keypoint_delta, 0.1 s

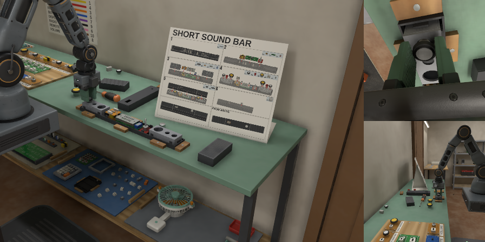R -359 636 1403, 0 100 0, 59 0 81, 27. Base. Camera 695, 2 46 89, 100 -4 0

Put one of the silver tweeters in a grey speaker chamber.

R500502500516499522484499478
